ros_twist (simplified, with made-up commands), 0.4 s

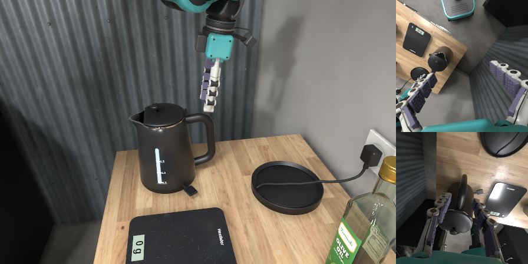R 745 -309 233, -9 14 -99, -71 -70 -3, 52. L 610 -57 476, 0 0 -100, 0 100 0, 116. Camera 250 -677 531, 65 53 -54, 61 -79 -3

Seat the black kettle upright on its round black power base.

right_twist: {linear: {x: -0.031, y: 0.029, z: -0.165}, angular: {x: 0.02, y: 0.10, z: 0.02}}
right_gripper: {position: 0.048}
left_twist: {linear: {x: 0.000, y: 0.000, z: 0.000}, angular: {x: 0.00, y: 0.00, z: 0.00}}
left_gripper: {position: 0.116}
